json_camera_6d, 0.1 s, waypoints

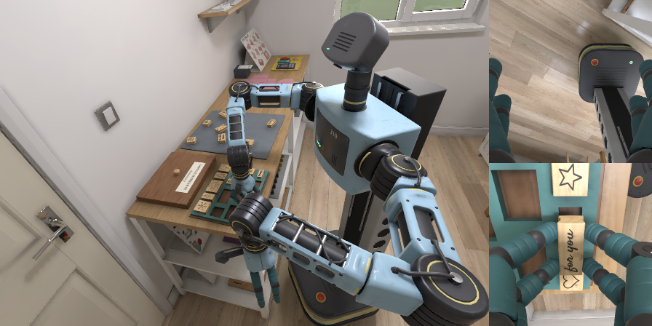R 6 144 960, 12 76 64, 93 13 -33, 17, tips 19 -16 131, 19 17 131, -19 17 131, -19 -16 131. L 41 268 609, 12 76 64, -22 -61 76, 112, tips 19 66 131, 19 -66 131, -19 -66 131, -19 66 131. Base. Camera 777, -12 -76 -64
{"right": {"position": [0.006, 0.144, 0.960], "rotation": [0.335, -0.638, 0.693, 0.934, 0.129, -0.332], "gripper": 0.017, "thumb": [0.019, -0.016, 0.131], "index": [0.019, 0.017, 0.131], "middle": [-0.019, 0.017, 0.131], "ring": [-0.019, -0.016, 0.131]}, "left": {"position": [0.041, 0.268, 0.609], "rotation": [-0.968, 0.235, -0.090, -0.219, -0.607, 0.764], "gripper": 0.112, "thumb": [0.019, 0.066, 0.131], "index": [0.019, -0.066, 0.131], "middle": [-0.019, -0.066, 0.131], "ring": [-0.019, 0.066, 0.131]}, "base": [0.000, 0.000, 0.000]}

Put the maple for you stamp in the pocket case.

{"right": {"position": [0.008, 0.153, 0.970], "rotation": [0.335, -0.638, 0.693, 0.933, 0.124, -0.336], "gripper": 0.002, "thumb": [0.019, -0.007, 0.128], "index": [0.019, 0.002, 0.126], "middle": [-0.019, 0.003, 0.125], "ring": [-0.019, -0.002, 0.125]}, "left": {"position": [0.041, 0.267, 0.609], "rotation": [-0.968, 0.234, -0.091, -0.219, -0.606, 0.765], "gripper": 0.112, "thumb": [0.019, 0.066, 0.131], "index": [0.019, -0.066, 0.131], "middle": [-0.019, -0.066, 0.131], "ring": [-0.019, 0.066, 0.131]}, "base": [0.000, 0.000, 0.000]}
